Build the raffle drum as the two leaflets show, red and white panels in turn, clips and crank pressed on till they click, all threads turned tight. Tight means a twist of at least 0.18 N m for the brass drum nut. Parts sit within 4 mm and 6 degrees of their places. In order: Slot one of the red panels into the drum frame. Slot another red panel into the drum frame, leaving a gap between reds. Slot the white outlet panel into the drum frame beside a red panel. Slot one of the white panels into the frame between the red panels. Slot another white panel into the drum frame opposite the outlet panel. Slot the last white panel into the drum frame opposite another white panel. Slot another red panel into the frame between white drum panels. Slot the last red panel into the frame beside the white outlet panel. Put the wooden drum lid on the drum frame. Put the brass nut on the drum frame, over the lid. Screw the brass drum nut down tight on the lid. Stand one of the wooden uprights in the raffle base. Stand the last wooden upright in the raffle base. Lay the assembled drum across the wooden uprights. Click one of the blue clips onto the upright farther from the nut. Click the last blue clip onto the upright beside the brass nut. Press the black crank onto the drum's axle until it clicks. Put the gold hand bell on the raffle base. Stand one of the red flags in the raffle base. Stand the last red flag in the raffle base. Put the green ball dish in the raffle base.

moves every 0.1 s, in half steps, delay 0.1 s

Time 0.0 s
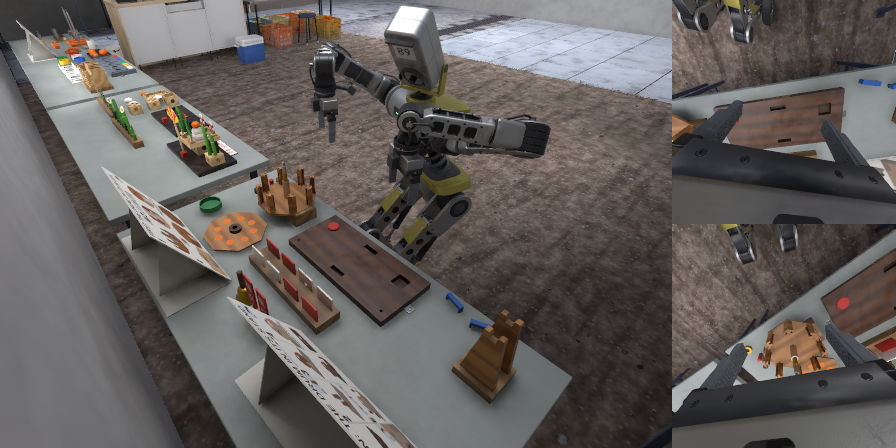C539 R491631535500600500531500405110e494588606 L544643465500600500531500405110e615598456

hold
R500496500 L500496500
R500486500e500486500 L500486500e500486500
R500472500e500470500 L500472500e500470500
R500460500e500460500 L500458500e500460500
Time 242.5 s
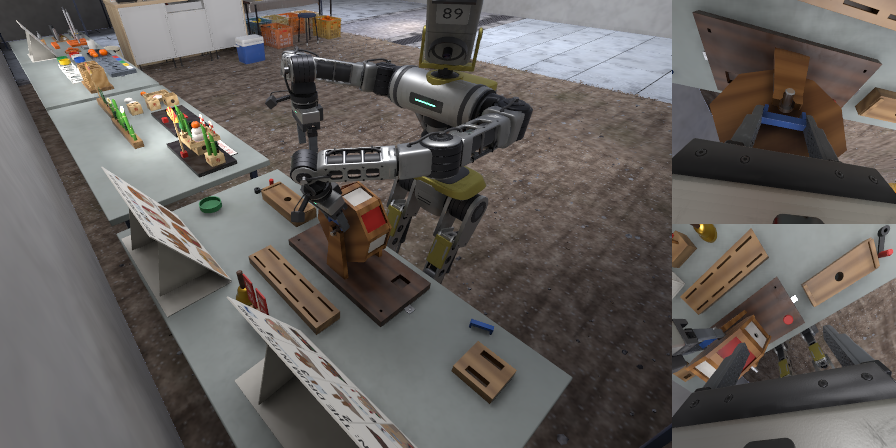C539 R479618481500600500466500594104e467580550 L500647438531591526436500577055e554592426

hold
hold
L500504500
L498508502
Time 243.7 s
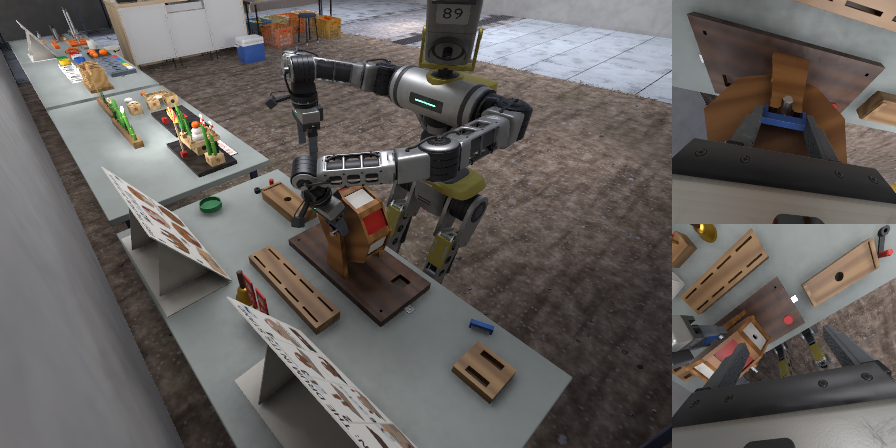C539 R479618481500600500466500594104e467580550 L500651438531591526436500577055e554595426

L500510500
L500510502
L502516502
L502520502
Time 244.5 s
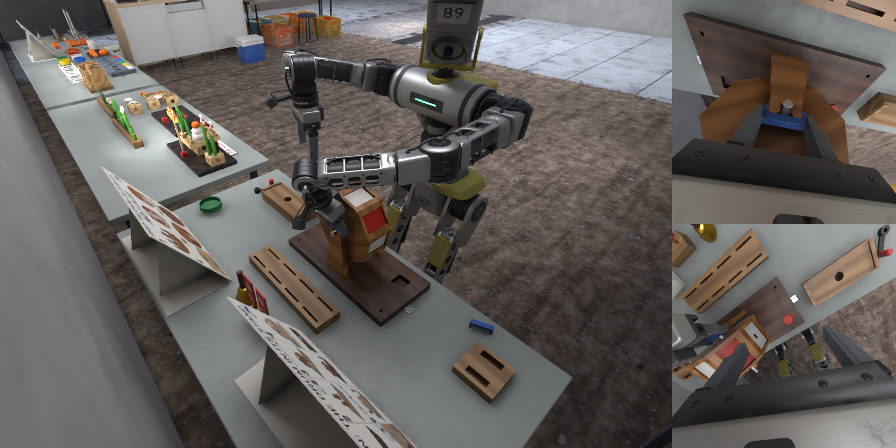C539 R479618481500600500466500594104e467580550 L500653438531591526436500577055e554595426

hold
hold
hold
hold
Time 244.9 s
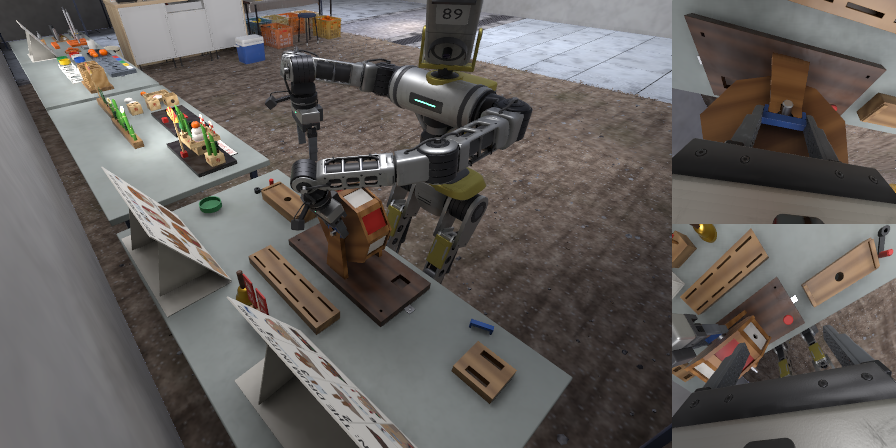C539 R479618481500600500466500594104e467580550 L499653438531591526436500577055e554596426

hold
hold
hold
L500502500500500500515
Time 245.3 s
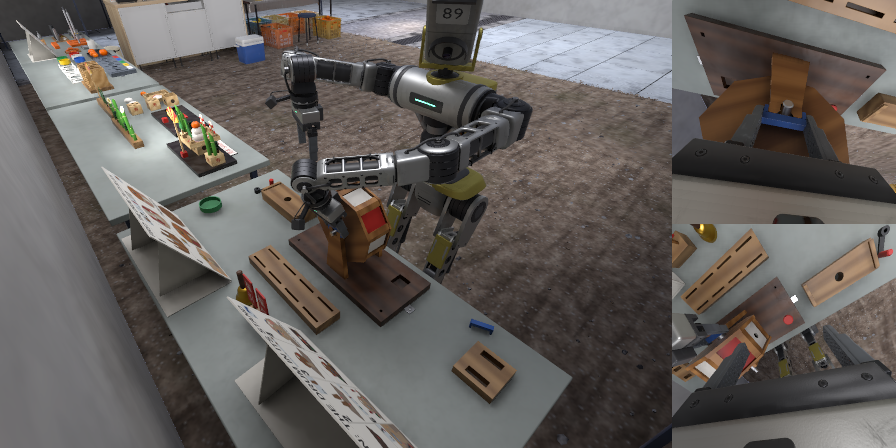C539 R479618481500600500466500594104e467580550 L499653438531591526436500577055e554596426

hold
hold
L499486496
L494466491500498500500
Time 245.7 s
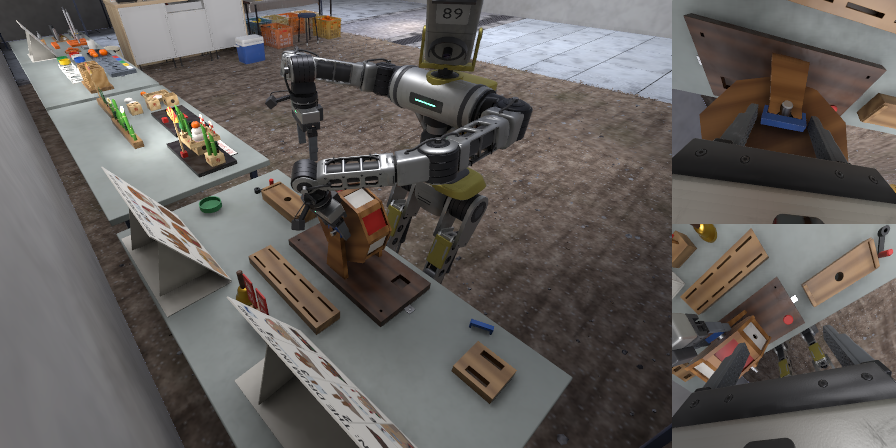C539 R479618481500600500466500594104e467580550 L499653438531591526436500577070e554596426

L492450477500496500500
L495442460500496500503
L510446437500494500500
L531460422500490500503
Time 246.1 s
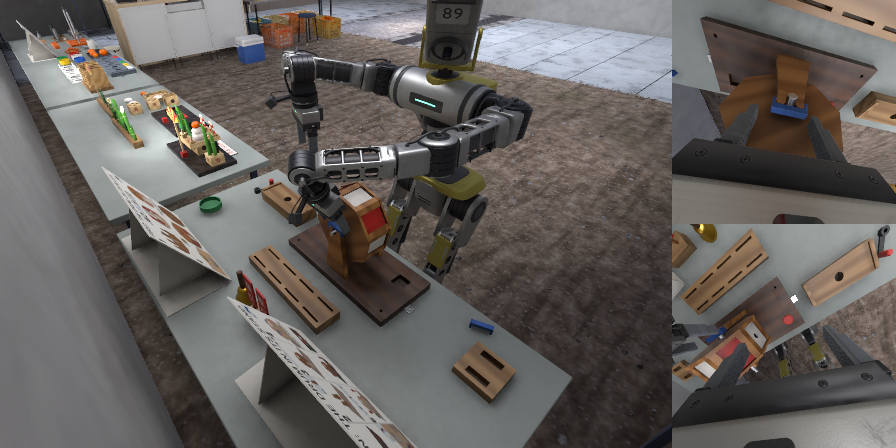C539 R479618481500600500466500594104e467580550 L498644433531591527434500575071e553592427

L554482414500488500500e554484446
L571502419500488500500
L583518427498488500500
L588528434500490500503
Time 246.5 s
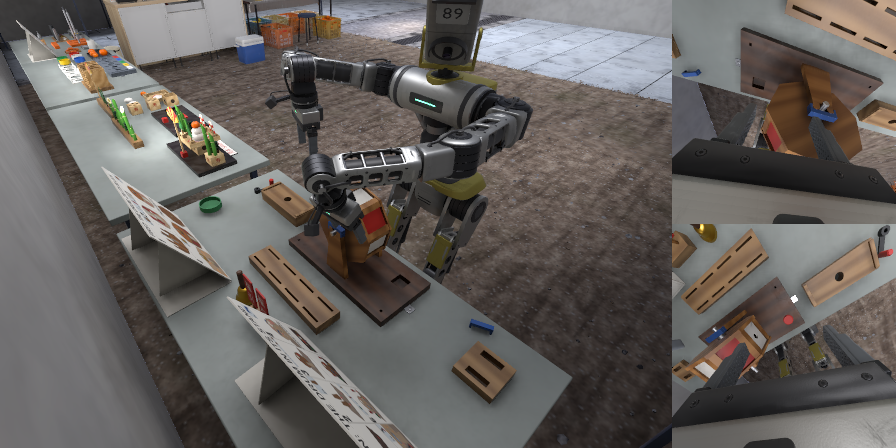C539 R479618481500600500466500594104e467580550 L509639416528591529428500570074e564589417

L591534440500490500500
L592540446500490500500e592512456
L595542451500488500500e595512463
L595544453500488500500e593514472
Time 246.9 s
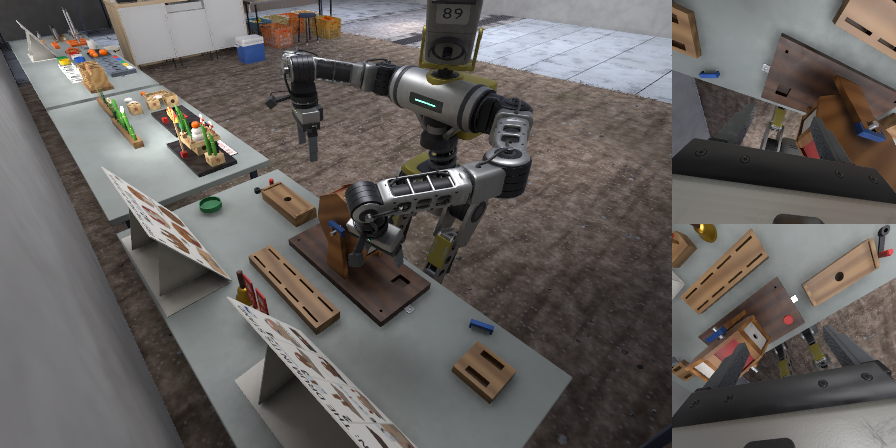C539 R479618481500600500466500594104e467580550 L529646403525592531423500564077e584592405

L596548457500490500500e588516479
L595550461500490500503e587516487
L595552465500488500500e584514492
L598554467500488498500
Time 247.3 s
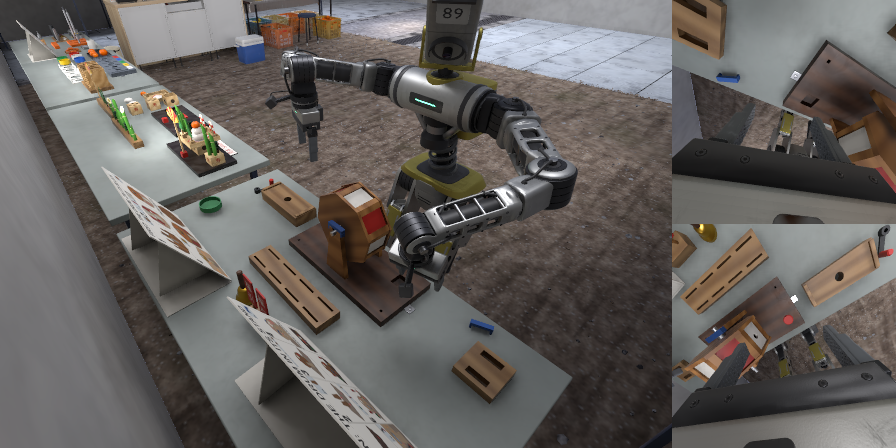C539 R479618481500600500466500594104e467580550 L550656394522592533418500557079e604595401

L597556473502490498500
L596556479502490500500
L595558488500488500500
L595560498500488500500
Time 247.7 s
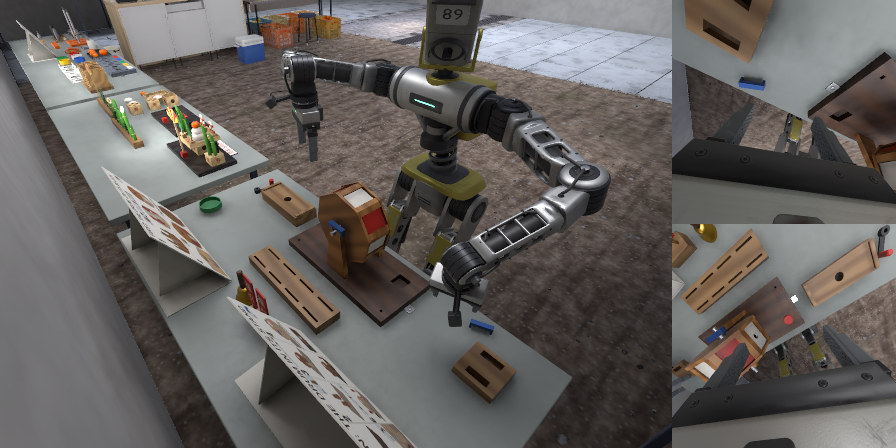C539 R479618481500600500466500594104e467580550 L571668388520591535413500550080e621598401

L581560510500490500500
L562558518500492500500
L539546516
L520530509
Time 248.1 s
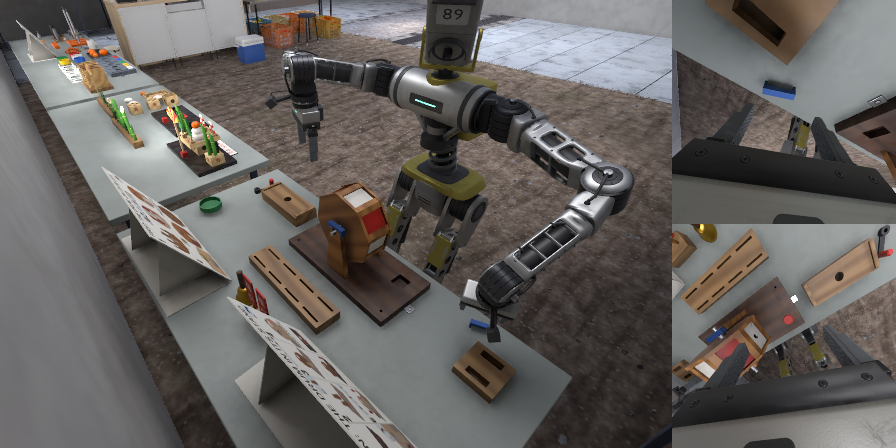C539 R479618481500600500466500594104e467580550 L588681390517591537410500543080e634601405

L507516503
hold
hold
hold
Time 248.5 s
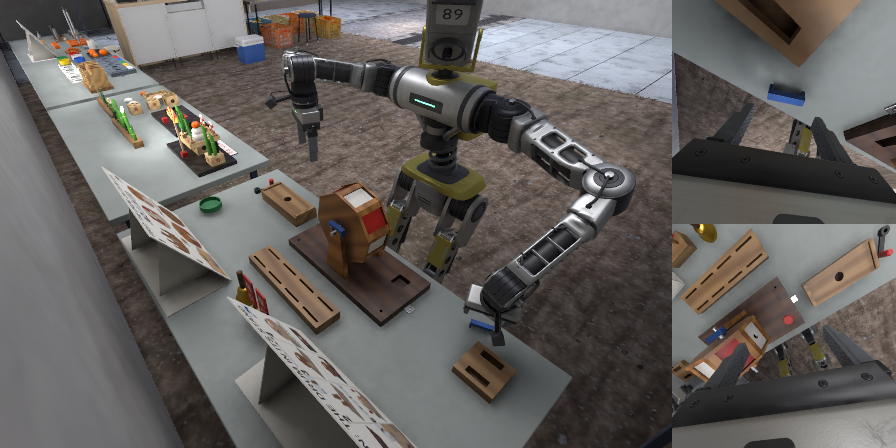C539 R479618481500600500466500594104e467580550 L591686391517591537410500543080e635602405

hold
L500512500500498500500
L500526500
L502536500e483506495
L500540500
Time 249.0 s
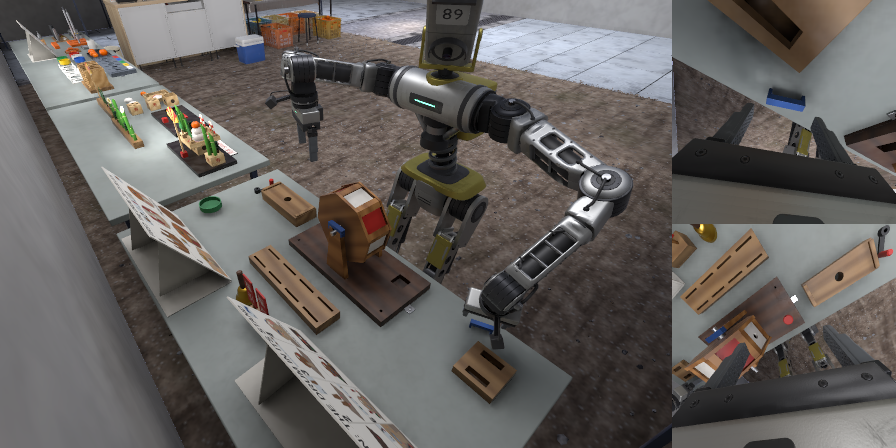C539 R479618481500600500466500594104e467580550 L591689391517591537409500542080e634603405

L498534498
L500528500
L500516500
L500508500
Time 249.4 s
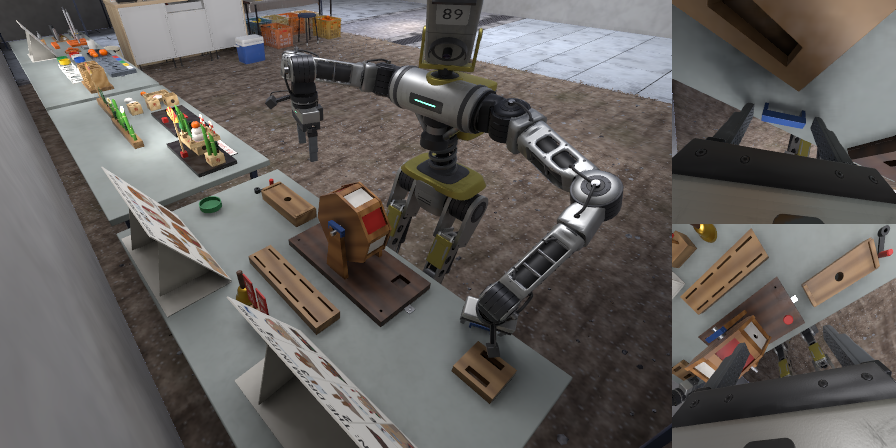C539 R479618481500600500466500594104e467580550 L591696391517591537409500542080e631605404

hold
hold
L500500500500500498460
L500500500500500498460
L500500500500500500460
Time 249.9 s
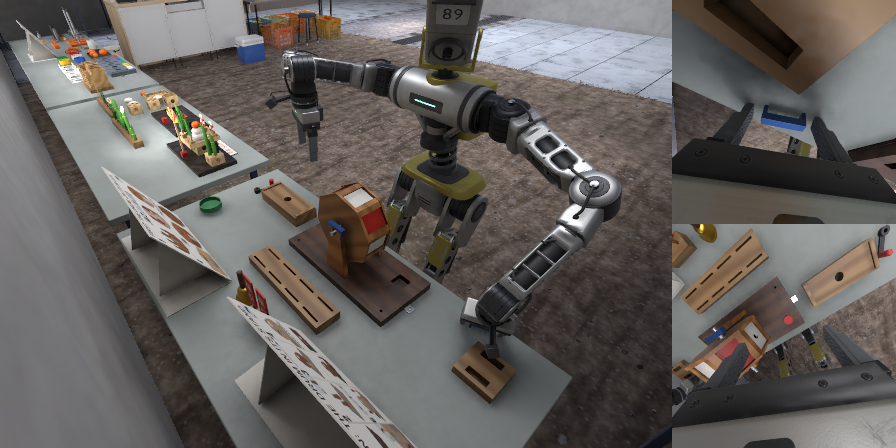C539 R479618481500600500466500594104e467580550 L591697391517591537409500542080e630605404

L500500500500500500460
L500500500500500500490
L500500500500500500490
L500500500500500500490
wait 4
L493480507496490499500
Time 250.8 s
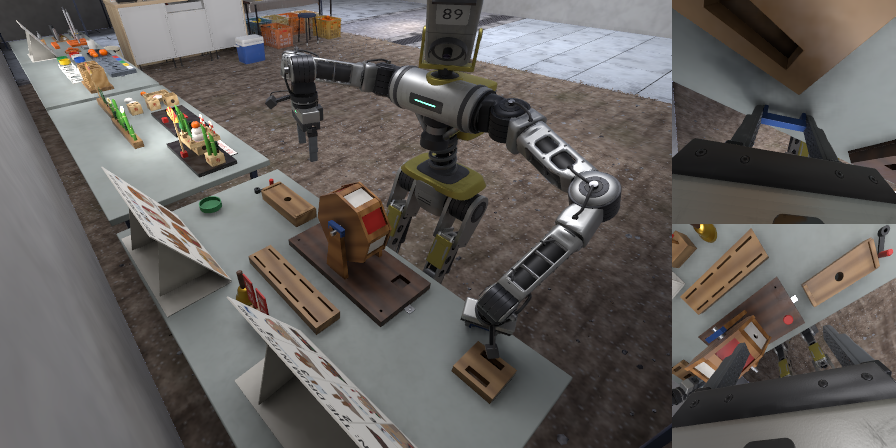C539 R479618481500600500466500594104e467580550 L591697391518591537409501542055e630605404

L486458515491478497500
L474444527485462494500
L462440539481448493500
L452440549479438494500
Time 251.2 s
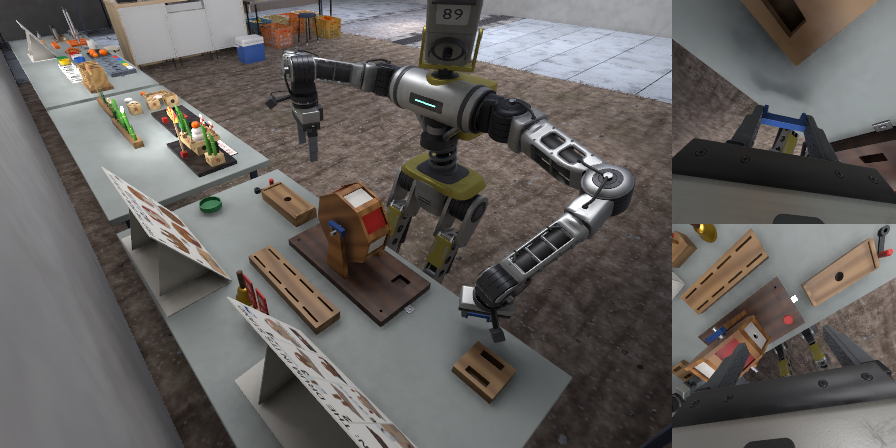C539 R479618481500600500466500594104e467580550 L586688395513594532403506522055e635602405

L449444556479434494500
L445448558481432495500
L443450559481432497500
L443450559484432501500
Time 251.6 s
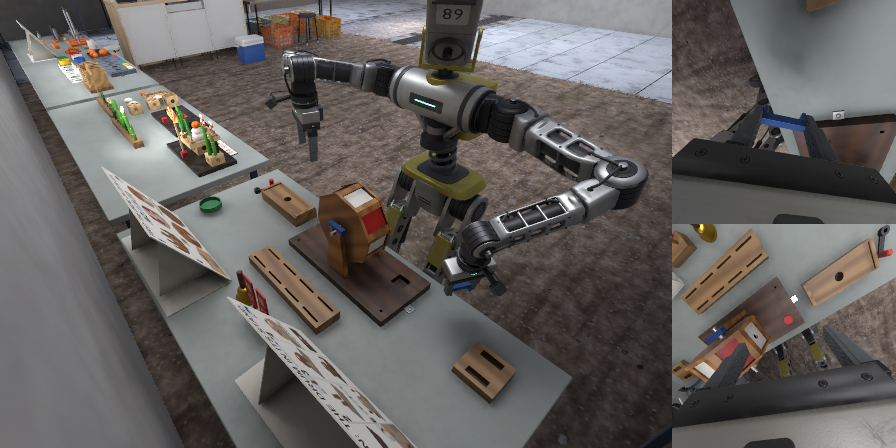C539 R479618481500600500466500594104e467580550 L575676407504598521404510473055e640599407

L443452560486430502500e485488493
L441452561487430504500e474486488
L441454561489430506500e457486485
L441454561491430508500e449490486
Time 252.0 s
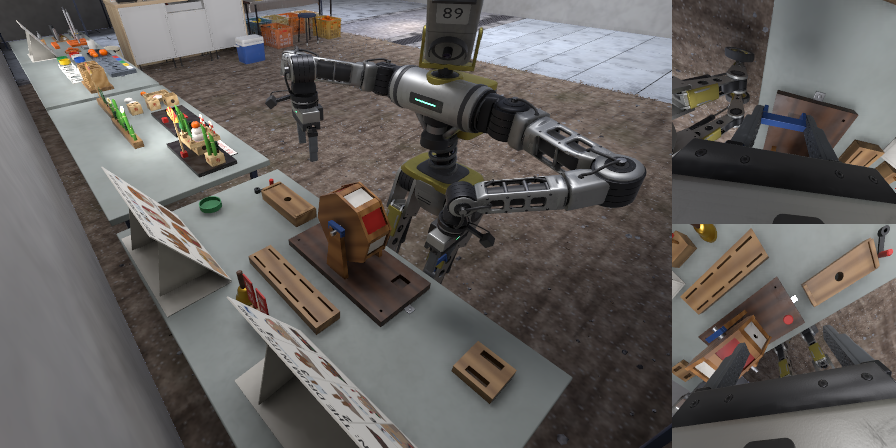C539 R479618481500600500466500594104e467580550 L562665420494599509430502429055e637596405

L441454561492430510500
L442456563494430511500
L442456563494430513500
L440456563497432517500
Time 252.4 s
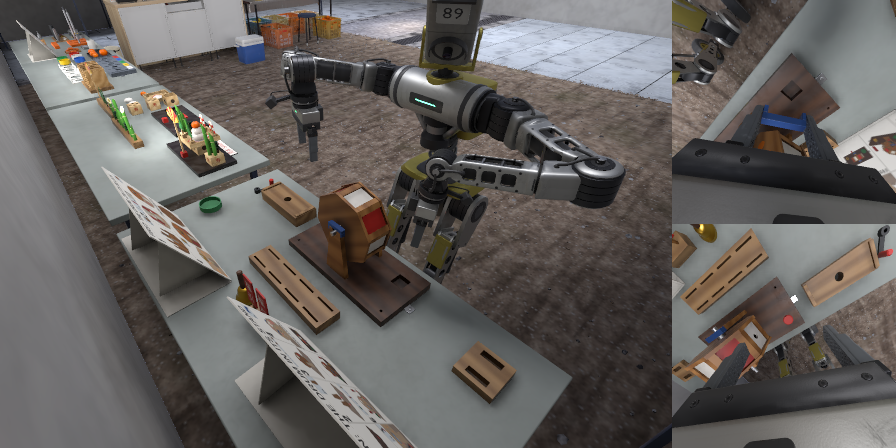C539 R479618481500600500466500594104e467580550 L549655433485599497474493404055e623594402

L440458563497432519500
L440462563499432520500
L440464563502432522500e384480520
L442472563502434524500e387478528
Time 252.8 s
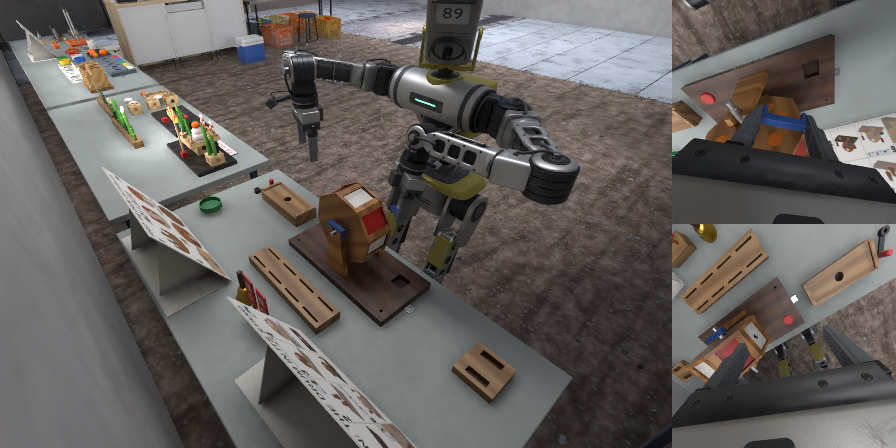C539 R479618481500600500466500594104e467580550 L536646447476596485524491403055e601592401

L445482558502440524500e393490537
L457502546503452520500
L471516529504466513500
L486524515501482508500
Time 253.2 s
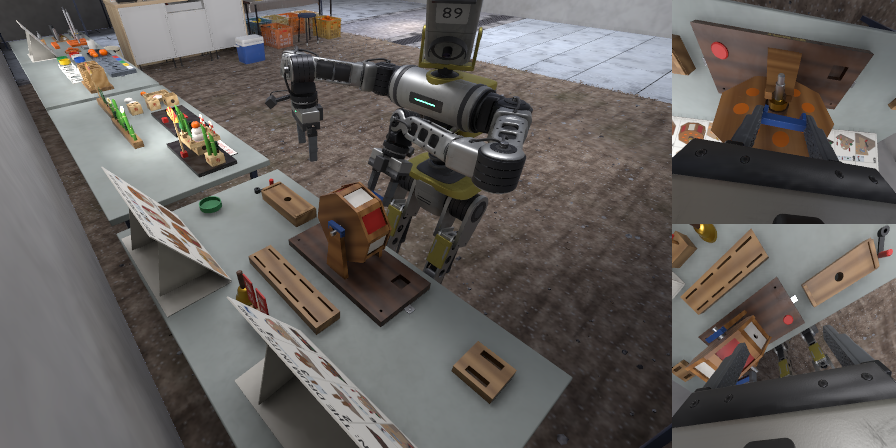C539 R479618481500600500466500594104e467580550 L526644458470592475561498421055e579589408

L497518505
L500510500
L502504500
hold
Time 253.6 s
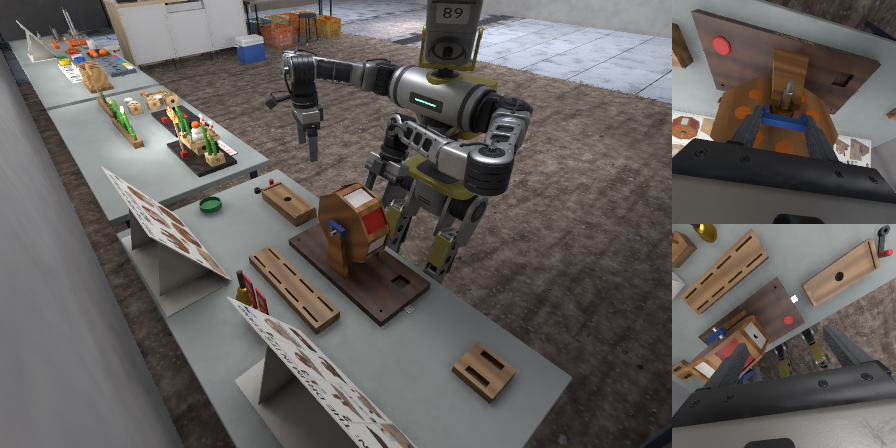C539 R479618481500600500466500594104e467580550 L524647459469591473565500424055e575592409

L500500500
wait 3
L500502500
L500506502500500502500
L500510502
L500510500
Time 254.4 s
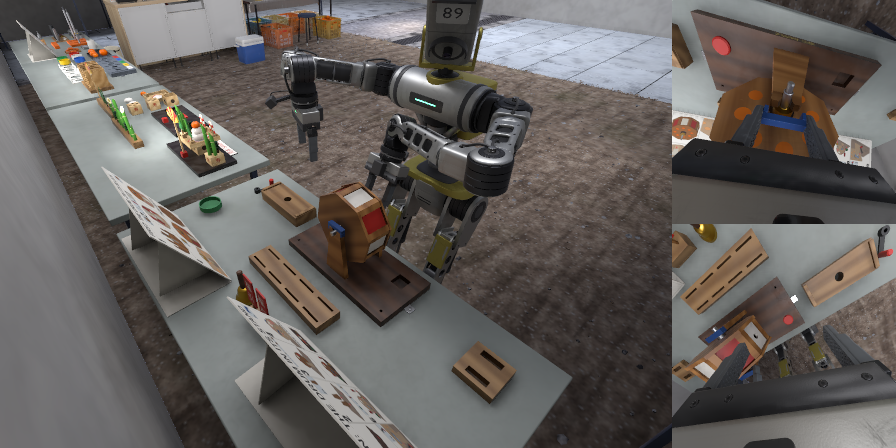C539 R479618481500600500466500594104e467580550 L524648459468591474565500424055e575593409

L500510500
L500512500
L500512500
L500510500
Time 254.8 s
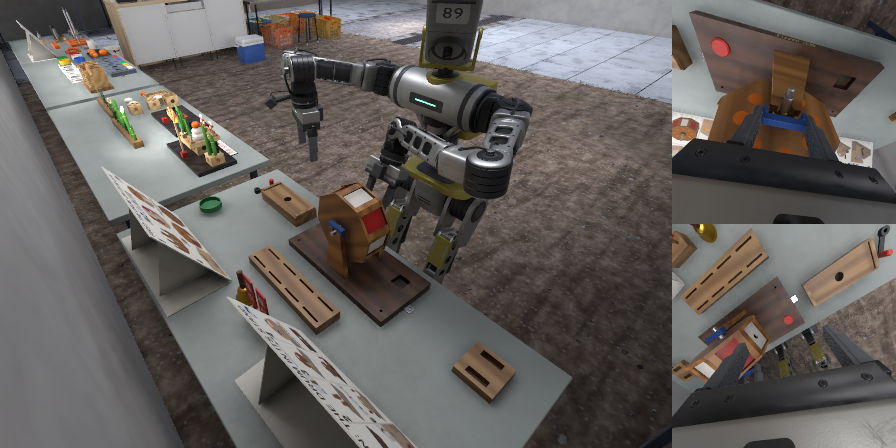C539 R479618481500600500466500594104e467580550 L524650459468591474565500424055e575594409

L500510500
L500510500
L500510500
L498510500
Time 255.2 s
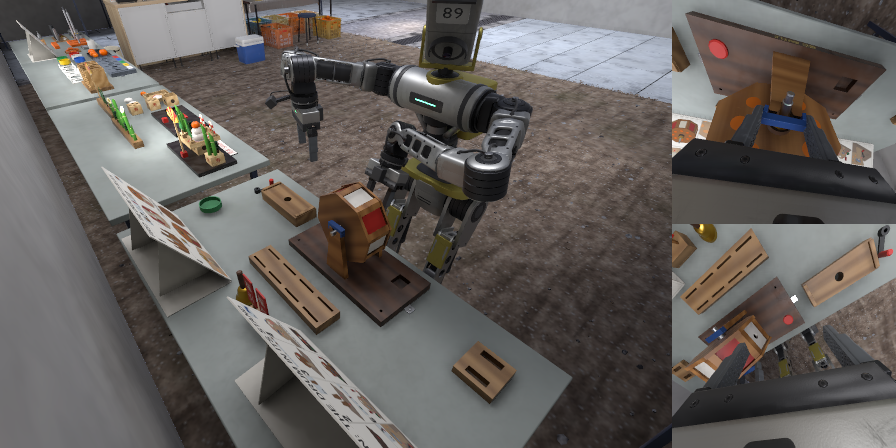C539 R479618481500600500466500594104e467580550 L524653459468591474565500424055e575596409

L498512498
L498516498
L500520498
L498524498
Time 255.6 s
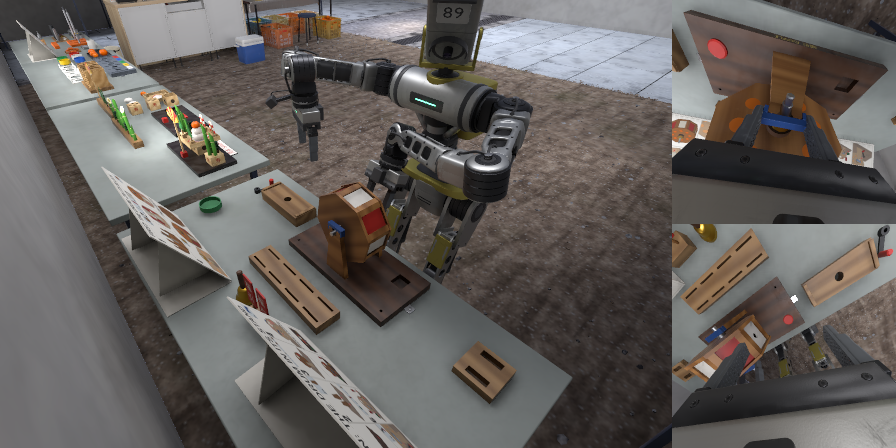C539 R479618481500600500466500594104e467580550 L524653459468591473565501424055e575596409

L498502498500500500500
L500502502
hold
L500502500500500500500
